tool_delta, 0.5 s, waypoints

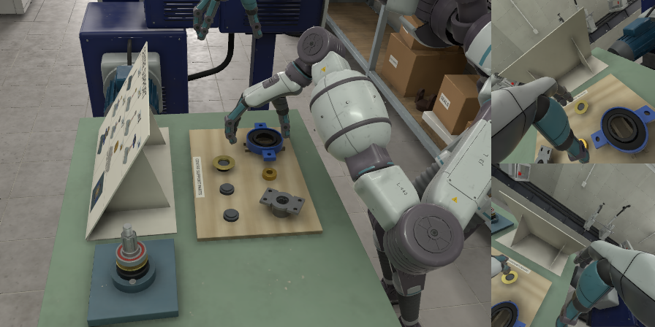R -15 460 1131, 0 100 0, -99 0 -14, 119, tips 21 -14 152, 30 130 154, 6 130 155. L 68 636 948, 0 100 -2, 99 1 15, 112, tips 21 8 153, 30 -124 155, 6 -124 154. Base. Camera 1658, 3 61 79, 100 -5 0

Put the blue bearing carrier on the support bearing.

R500500500500500500500t500500500i500500500 L587536526500501501500t500500500i500501500m500500500 B500500500
